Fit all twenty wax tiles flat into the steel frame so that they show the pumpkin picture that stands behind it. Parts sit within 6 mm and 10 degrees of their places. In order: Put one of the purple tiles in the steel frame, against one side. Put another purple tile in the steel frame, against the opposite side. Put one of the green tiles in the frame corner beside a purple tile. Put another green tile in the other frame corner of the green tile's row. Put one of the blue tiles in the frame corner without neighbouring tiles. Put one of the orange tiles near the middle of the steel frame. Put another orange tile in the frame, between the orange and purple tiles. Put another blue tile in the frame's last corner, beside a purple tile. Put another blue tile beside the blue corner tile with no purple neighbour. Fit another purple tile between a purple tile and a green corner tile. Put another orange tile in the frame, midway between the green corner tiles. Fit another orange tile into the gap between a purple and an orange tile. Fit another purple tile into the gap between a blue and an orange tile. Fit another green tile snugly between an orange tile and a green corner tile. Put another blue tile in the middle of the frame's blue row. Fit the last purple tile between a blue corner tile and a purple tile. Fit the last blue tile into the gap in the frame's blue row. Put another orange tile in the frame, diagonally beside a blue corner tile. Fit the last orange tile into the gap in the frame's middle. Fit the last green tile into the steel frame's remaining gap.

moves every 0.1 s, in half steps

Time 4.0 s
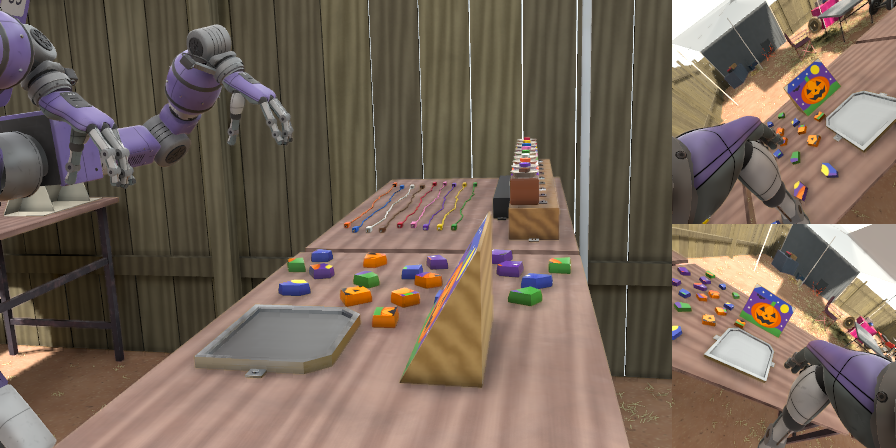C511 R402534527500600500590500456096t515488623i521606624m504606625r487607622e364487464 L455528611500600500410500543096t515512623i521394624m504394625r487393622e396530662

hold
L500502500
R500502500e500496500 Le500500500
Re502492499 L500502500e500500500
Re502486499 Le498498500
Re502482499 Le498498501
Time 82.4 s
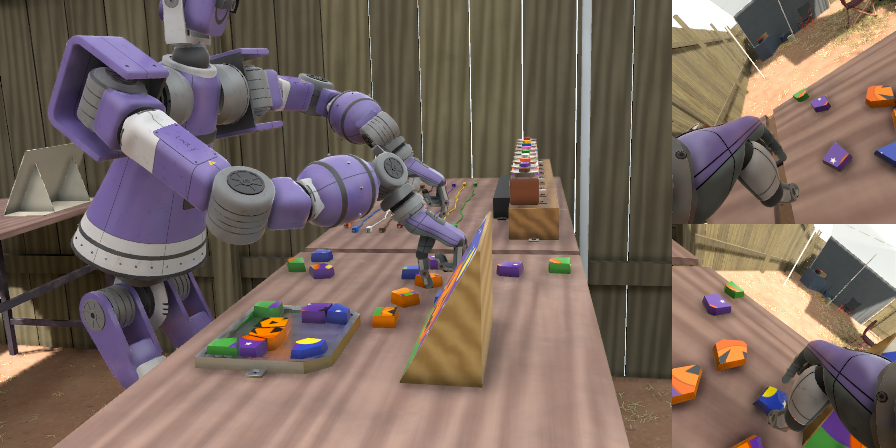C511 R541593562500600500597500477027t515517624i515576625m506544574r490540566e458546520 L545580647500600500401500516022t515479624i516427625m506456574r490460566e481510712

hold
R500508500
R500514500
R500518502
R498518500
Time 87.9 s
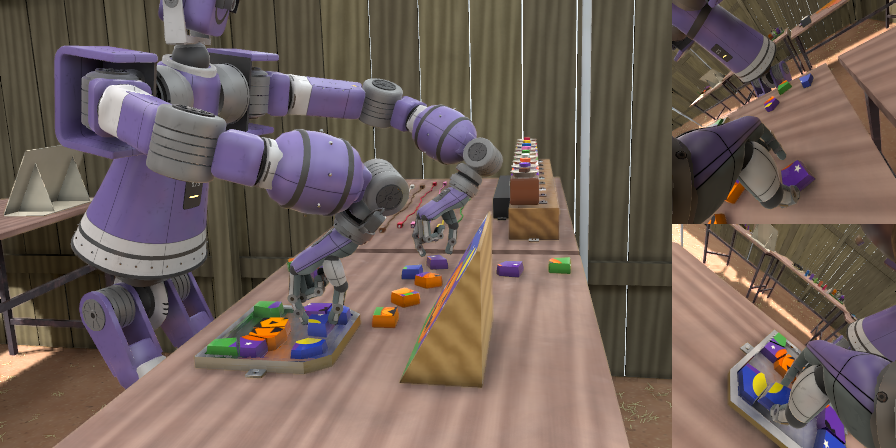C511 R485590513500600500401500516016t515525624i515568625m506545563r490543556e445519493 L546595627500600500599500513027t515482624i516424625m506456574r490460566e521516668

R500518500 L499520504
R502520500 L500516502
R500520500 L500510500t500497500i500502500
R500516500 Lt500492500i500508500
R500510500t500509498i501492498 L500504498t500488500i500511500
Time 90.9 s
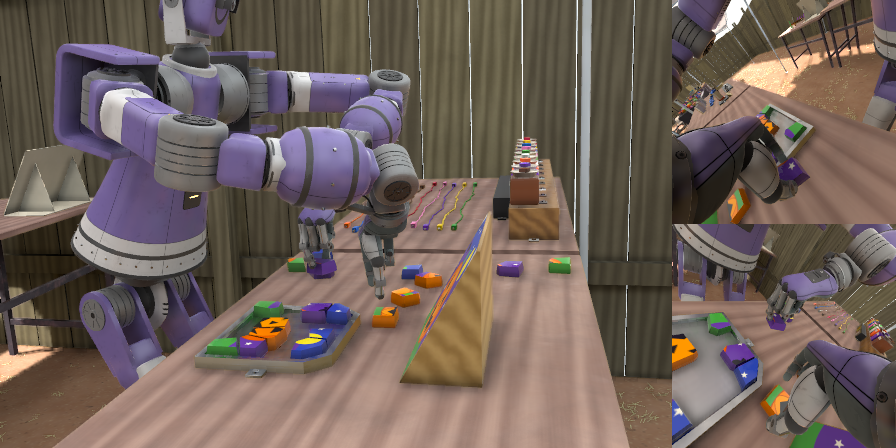C511 R509586537500600500493500600036t514511624i515582626m507544574r490540566e446523494 L483582570500600501554499584016t515475624i515433625m506455562r490457556e526511656

R528514528500546498500 L438508395498466500500
R523524522500536498500e496506499 L451514407498470500500
R516532517500528498500 L465522425496476499500
R510532511500516500500 L481528452496486499500
R502528507500508500500 L490530475498492500500
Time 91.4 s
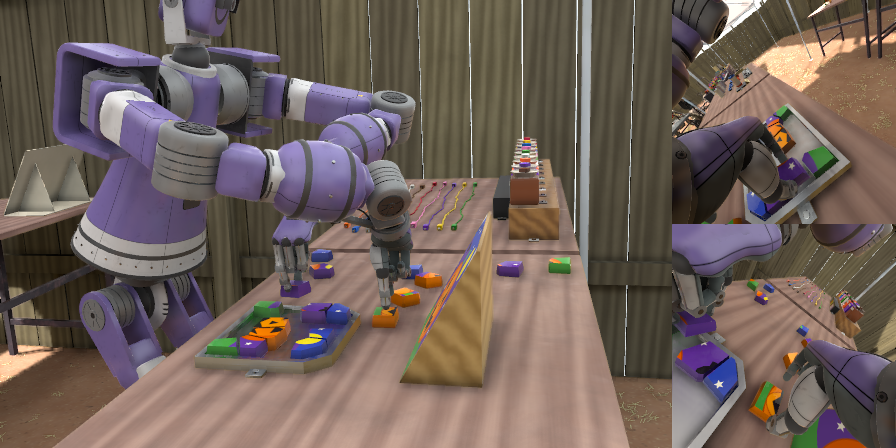C511 R514592541500600500518500598036t514511624i515582626m507544574r490540566e446525494 L473586552500600500536500593016t515475624i515433625m506455562r490457556e525522634

R501516502 L497520489
hold
hold
hold
R498502500500504500500 L500506498500498500500
R496502501500508500500 L501512496500496500500
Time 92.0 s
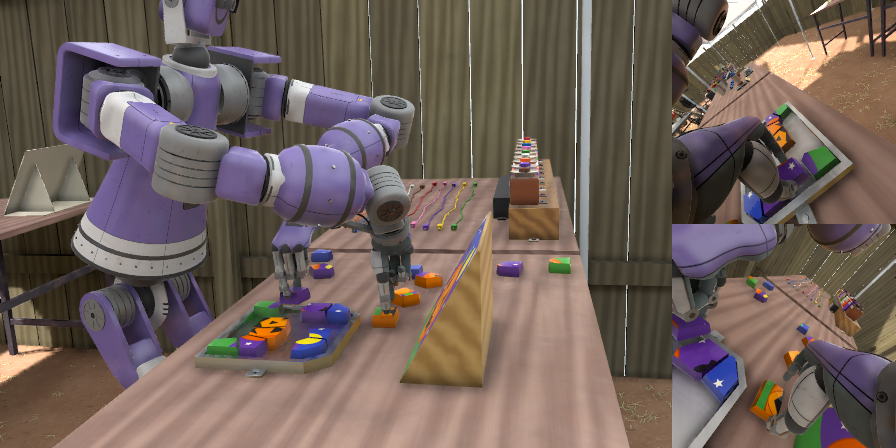C511 R514594541500600500519500598036t514511624i515582626m507544574r490540566e445527495 L473589550500600500535500594016t515475624i515433625m506455562r490457556e524525633

R491508502500510500500 L499518498
R491512502502510500500 L498520500
R494516500502508500500 L500520500
R500516500 L500520498
R500514500 L500516500
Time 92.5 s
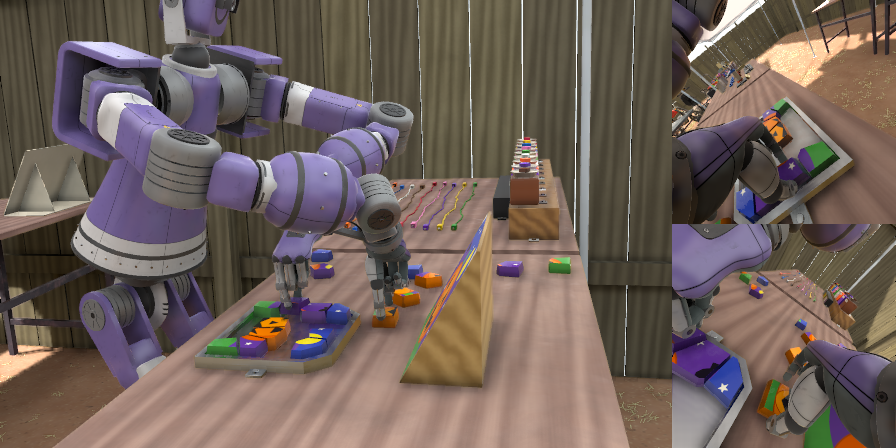C511 R512597542500600500527500596036t514511624i515582626m507544574r490540566e443528494 L473594550500600500533500594016t515475624i515433625m506455562r490457556e523529633

R500510500t500504500i500497500 L500512502t501492498i501508498
Rt500509500i500492500 L501506502t500497499i500503499
R500502500t500513500i500488500 Lt500501500i500499500
Rt500511500i500488500 L500502500t500501500i500499500
Rt501500500i501497500 Lt500502500i500498500
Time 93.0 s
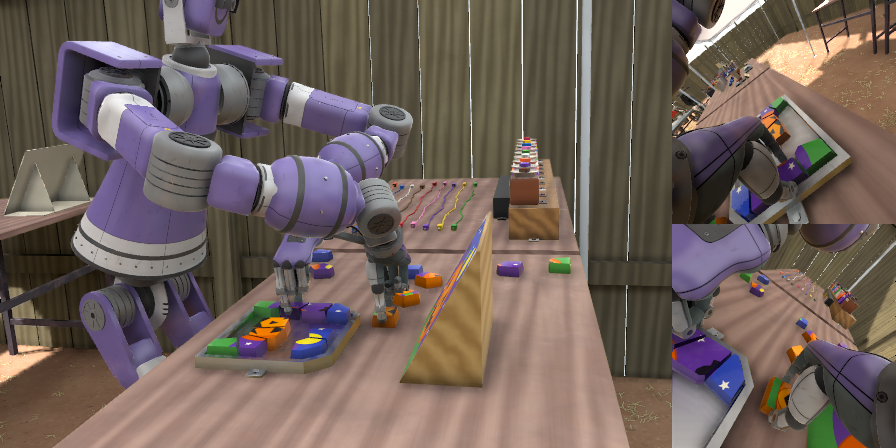C511 R512598542500600500527500596026t514518625i514575626m507544574r490540566e443529494 L473596550500600500533500594019t515476624i515431625m506455562r490457556e523530633

Rt501504499i501494498m500500499r500500499 Lt500502500i500498500
Rt501509498i501490497m500500497r500500497 Lt500503500i500497500
R500502500t501512498i501489498 Lt500501500m500501503r500501502
Rt501513498i501488498m500500497r500500497 Lm500502507r500501505
R500498500m500500497r500500497 L500496500m500502507r500502507
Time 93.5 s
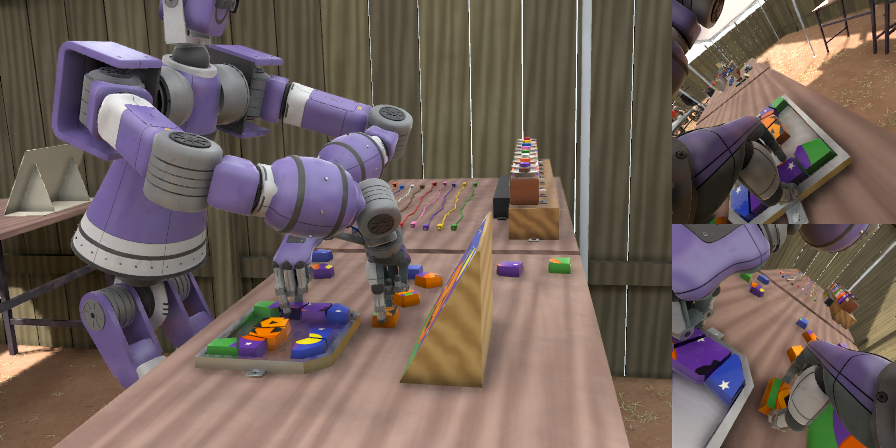C511 R512598542500600500527500596026t515518624i515574625m507544570r490540562e443529494 L473596550500600500533500594021t514479624i515428625m506457567r490459559e523530633

R500486500m500500497 L500482500m500500506r500502506e505484497
R500468500m500500497r500500497 L503466503m500499505r500501505e508472500
R496446499 L512454519m500500502e512462519
R486434498m500500497r500501497 L523450539m500500502e513458547
R454440494500502500500 L537458565m500500502e511456577
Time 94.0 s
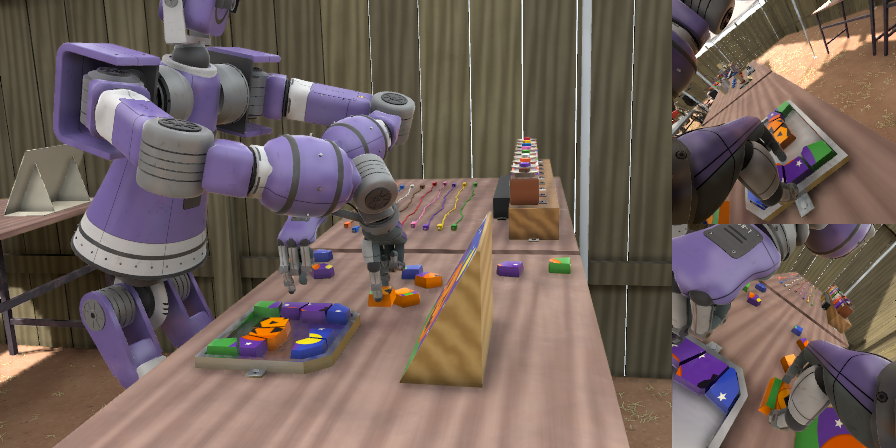C511 R510587541500600500527500596026t515518624i515574625m507544566r490541558e441524491 L476586556500600500533500594021t514478624i515427625m506457573r490460566e525523637

R422454488t500512498m500500497r500501498 L547470582e507456603
R401476485500504500500 L546482586e498462607
R393488483500504500500e405478461 L544486579e489464600
R389496482500504502500i502488498m500501499r500501499e398480470 L538490568e484470587
R391500483500504502500e396484478 L533494556e482476570
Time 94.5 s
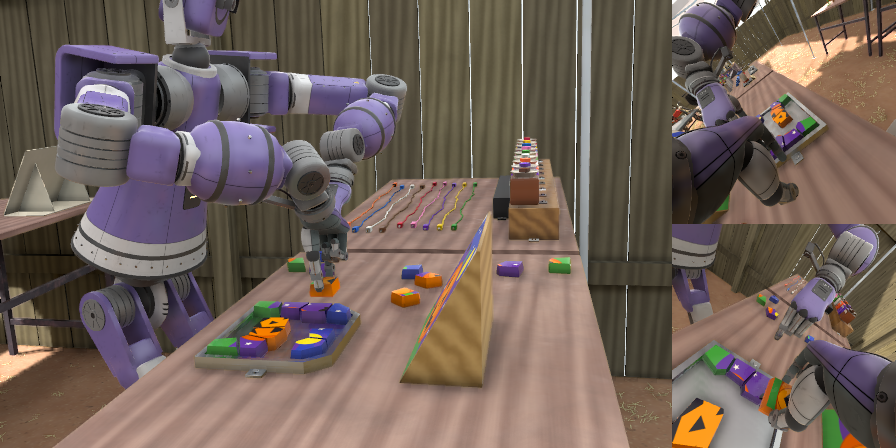C511 R485582537501600499531500595026t514518624i515574625m507544563r490542556e419517481 L487582575500600499533501594021t514478624i515427625m506457574r490460566e524514663

R391502483501504502500e394488485 L525496541e485482550
R395504483501504502500e395488492 L515498529
R403506485 L509498515
R417512487500502500500 L503500505
R435518490
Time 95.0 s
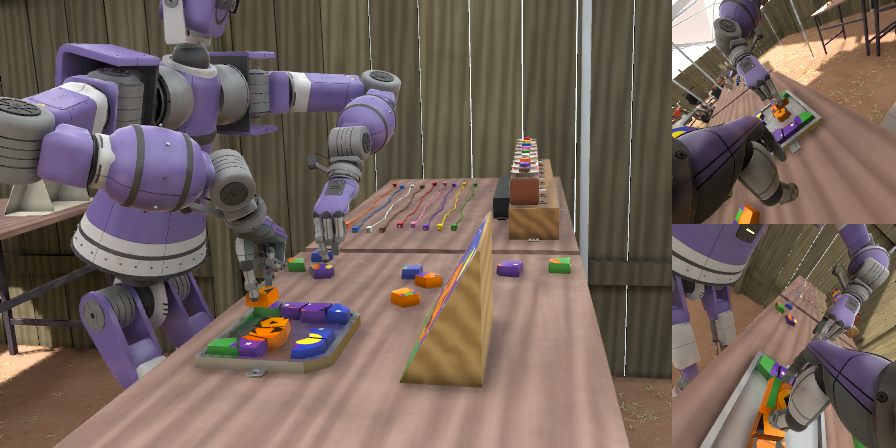C511 R460584533501600500534500594026t514518624i515574625m507545563r490543556e393514479 L490581581500600500533500594021t514478624i515427625m506457574r490460566e521511671

R451524492500502502500
R472526495
R486524497
R496514499
R500506500
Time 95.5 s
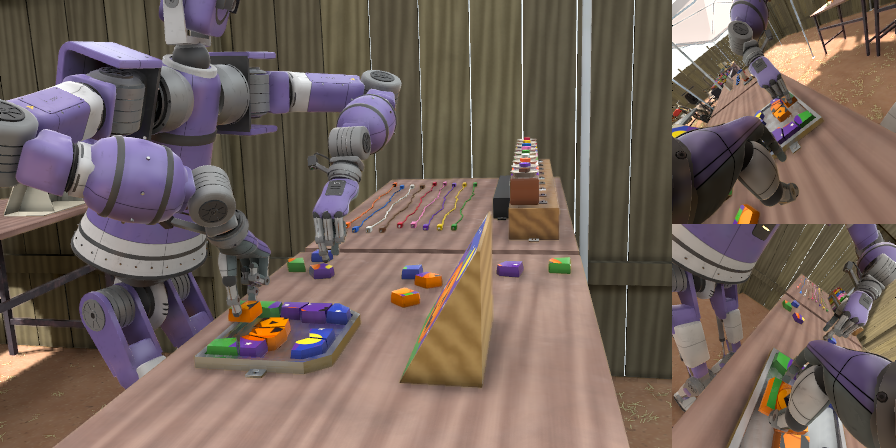C511 R454589532500600500534500594026t514518624i515574625m507545563r490543556e386515480 L490581581500600500533500594021t514478624i515427625m506457574r490460566e521511671

hold
hold
R500506500
R500514500
R500518500500502500500
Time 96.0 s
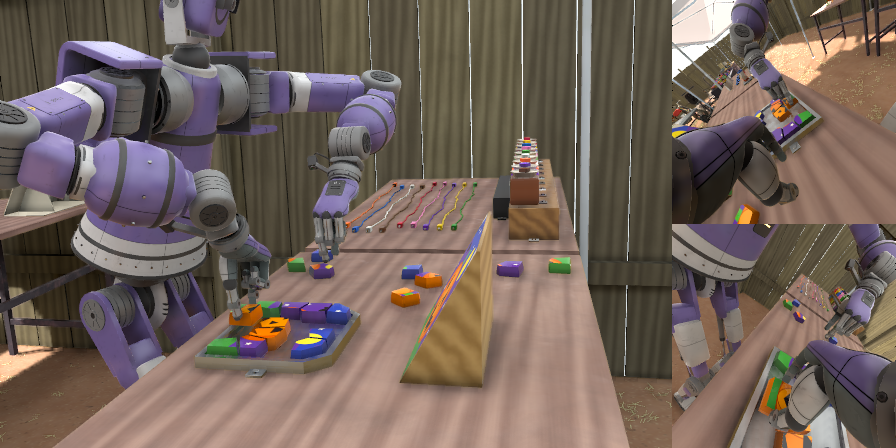C511 R454591532500600500534500594026t514518624i515574625m507545563r490543556e387515480 L490581581500600500533500594021t514478624i515427625m506457574r490460566e521511671

R500520500
R500520500
R500520500
R500514500
R500510500t501509499i500491499
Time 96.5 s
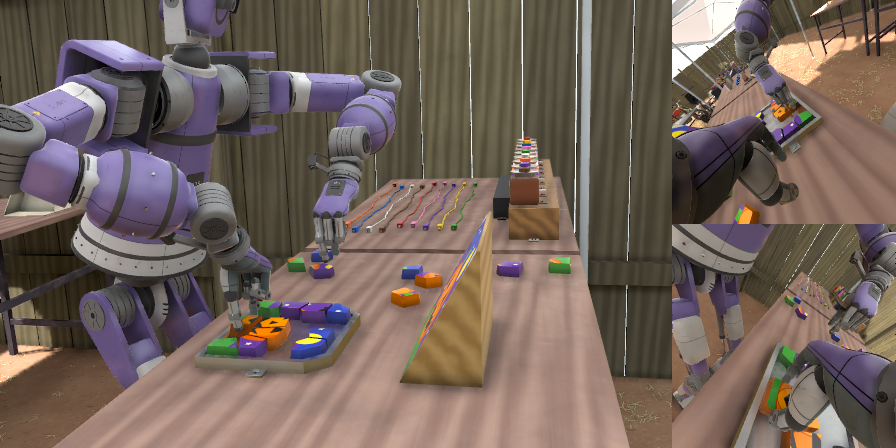C511 R454595532500600500535500594026t514518624i515574625m507545563r490543556e388517480 L490581581500600500533500594021t514478624i515427625m506457574r490460566e521511671

R500506500t500503500i500497500
R500504500t500499500i500501500
R500502500t500499500i501501500
Rt500498500i500502500
Rt500498500i500502500
Rt500497500i500503500
R500498500t500498500m500499503r500499502 L502500500500498500500
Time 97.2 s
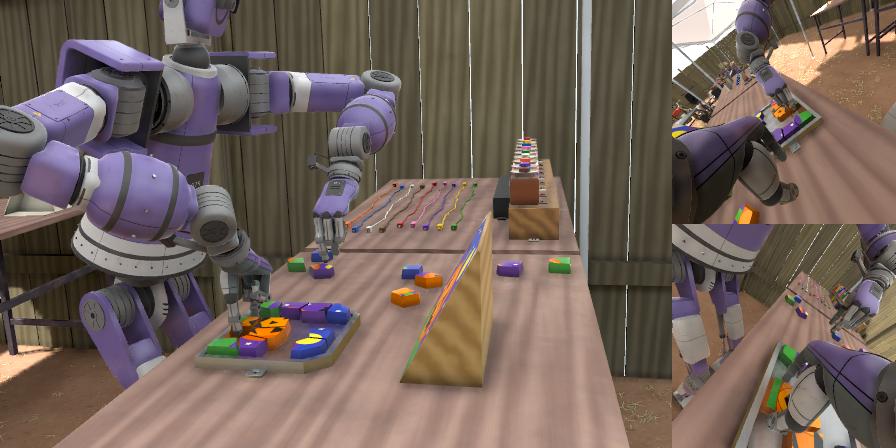C511 R454596532500600500535500594032t514514624i515578626m507545563r490543556e388517480 L490581581500600500533500594021t514478624i515427625m506457574r490460566e521511671

R500488500t500499500m500500506r500499505 L518502503500494500500
R498476500t501500500m500500506r500498506 L536504503500488500500
R493462496m500500506r500498506 L561504503500480500500
R484454492m500499505r500499505 L580506504500472500500
R464458478m500499504 L597508506500466498500
